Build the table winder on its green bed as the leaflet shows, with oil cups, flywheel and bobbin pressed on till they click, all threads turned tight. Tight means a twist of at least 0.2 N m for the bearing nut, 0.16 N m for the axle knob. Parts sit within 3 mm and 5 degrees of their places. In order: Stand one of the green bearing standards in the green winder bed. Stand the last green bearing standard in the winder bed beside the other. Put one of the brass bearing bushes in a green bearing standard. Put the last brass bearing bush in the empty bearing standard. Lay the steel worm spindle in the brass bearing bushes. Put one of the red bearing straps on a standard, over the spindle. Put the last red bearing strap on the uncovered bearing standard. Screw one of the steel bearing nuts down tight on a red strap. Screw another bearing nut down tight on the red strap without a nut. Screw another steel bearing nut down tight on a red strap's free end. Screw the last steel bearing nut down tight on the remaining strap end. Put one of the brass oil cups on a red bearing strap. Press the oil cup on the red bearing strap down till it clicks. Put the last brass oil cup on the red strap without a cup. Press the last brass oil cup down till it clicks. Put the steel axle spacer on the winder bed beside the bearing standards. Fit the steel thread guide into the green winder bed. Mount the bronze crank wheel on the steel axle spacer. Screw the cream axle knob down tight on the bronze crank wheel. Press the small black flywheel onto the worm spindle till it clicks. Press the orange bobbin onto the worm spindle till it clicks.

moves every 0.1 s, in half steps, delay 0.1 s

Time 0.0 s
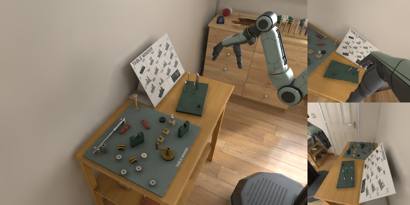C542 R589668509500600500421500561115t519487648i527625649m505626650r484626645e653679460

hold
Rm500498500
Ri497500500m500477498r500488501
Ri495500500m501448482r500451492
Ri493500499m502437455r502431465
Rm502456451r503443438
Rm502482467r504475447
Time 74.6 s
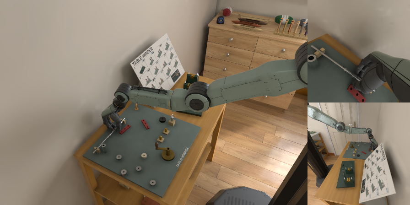C542 R444738467518598490415521549019t520538649i531575650m508575650r487548580e541660433

Rt500505500i500495500m500495500
Rt499500500i500495500m500495500
Rt500499500i500495500m500495500
Ri500495500m499500500
Ri500494500
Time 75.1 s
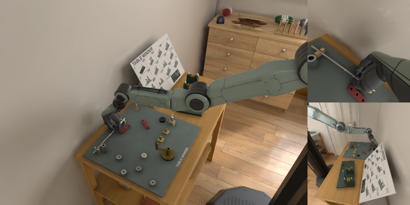C542 R444738467518598490415521549011t520538649i531568650m508569650r487548580e541660433

Rt501511497i499496498m500495498r500500499
Rt502521493i498493496m500490496r500500496
Rt502527490i497489494m499487494
Rr500500496
Ri498488495r500500497
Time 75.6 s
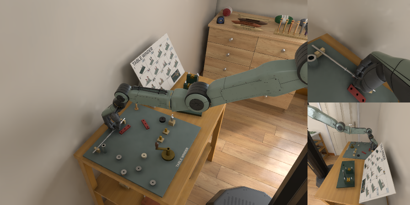C542 R444738467518598490416521549007t519542648i530568649m508568649r487548576e541660433

Rr500500497
R500488500i498488496r500501497
R500474500
R505460504r500501497
R517446513
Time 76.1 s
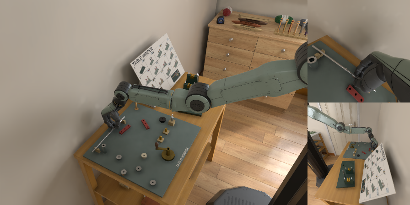C542 R444733467518598491415520549007t519542648i531568650m508568649r487549571e542662433

R534442526t503524491r500501497
R553448540498498499500
R567456550499496498500
R581460560501496498500r500502499
R590462566501494498500
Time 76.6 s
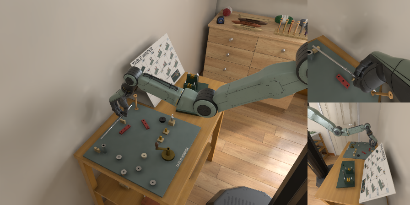C542 R457720477518598491415520548007t520542648i531568650m508568649r487550568e551671436

R595464570501494496500
R596464572501494496500
R598468573501494496500
R598474573501494496500
R598480575501494496500
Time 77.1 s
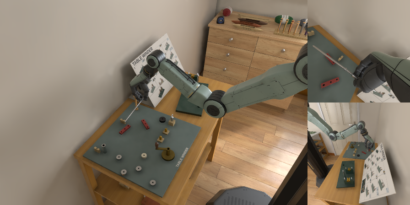C542 R486710498519598494412519543007t520542648i531568650m508568649r487552568e568681445

R600486575501494496500
R600490573501492496500
R598492573501492498500
R598492575501494498500
R600492575501494498500
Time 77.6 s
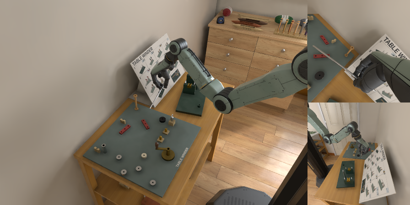C542 R514707519520598497409520538007t520542648i531568650m508568649r487552568e580683454

R600492573501494498500
R599494571501494496500
R593494569503496497500
R590496566502496499500t502523492
R579504559
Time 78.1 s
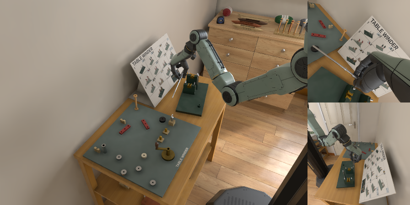C542 R538706537521598500408520534007t520542648i531568650m508568649r487552568e590682463

R567516550501498498500
R549532534501498498500
R529540523502498501500
R514540510
R507530504
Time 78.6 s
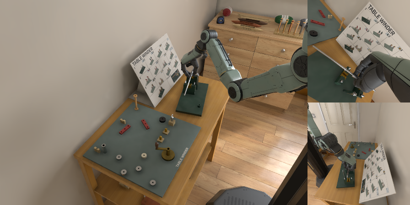C542 R553714548521598500407520531007t520542648i531568650m508568649r487552568e598681467

R502514501
R500502500
hold
hold
R499498498
hold
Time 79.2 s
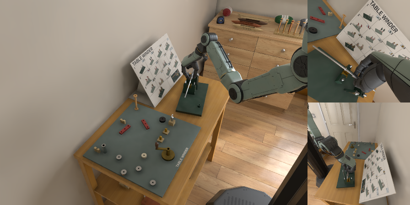C542 R553716548522598501407520532007t520542648i531568650m508568649r487552568e599682467

R500502500
R500506500498498499500
R498510499496498499500
R498510499
R498510499498498501500
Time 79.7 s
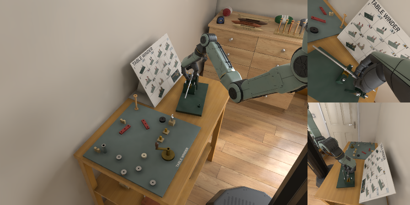C542 R553718548522598499407521530007t520542648i531568650m508568649r487552568e598682467

R498510499
R500508500i497487495
R500510500
R500510500
R501510498
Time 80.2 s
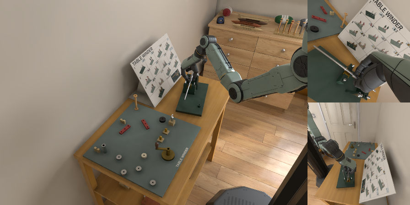C542 R552722548522598499407521529007t519542648i530568650m507568649r487552568e599682467

R501510498
R500508500
R500506500
R499504498
R498500493
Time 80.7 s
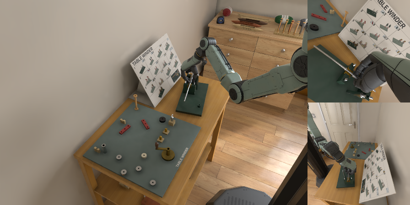C542 R552724548522598499407521529007t519542648i530568650m507567649r487552568e599682466

R498500493
R499502498498500501500
R500506500494500500500
R502506501493500502500
R501506502493500502500
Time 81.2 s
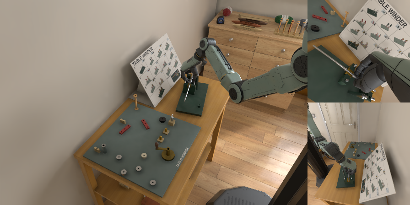C542 R552725547521598496407521529007t519542648i530568650m507568649r487552568e599682466

R501506502496500501500
R501504502498500501500
R500504500498500501500
hold
hold
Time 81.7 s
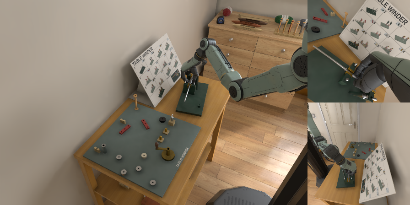C542 R552727547520598492406521528007t519542648i530568650m507567649r487552568e599681468

hold
R502498501t501523492
hold
R502498499
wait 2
R501498498t501519493i499489495m500490495
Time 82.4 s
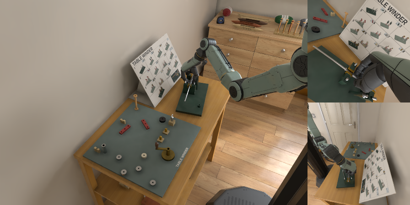C542 R552727547520598492406521528007t519542648i530568650m508568649r487552568e599681468

Rt500508497i500495498m500496498
Rt500499500i499500500m499500500
R502496501i499501500m499500500
Rm500501500
R500496500t500499500i500501500
R501488498t500498500i500501500m500502500
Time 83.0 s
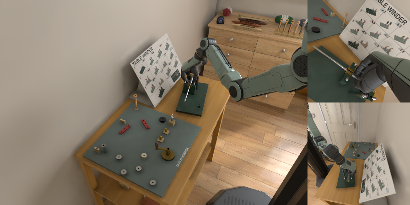C542 R553726547520598492406521528012t519540648i530571650m507570650r487552568e599681468

R501474498t500494500i500506500m500507500r500499502
R500458500i500508499m500508499r500497507
R500446500t500497500i501506499m501506499r500497508
R498440499i501502500m501502500r500498508
R498444499
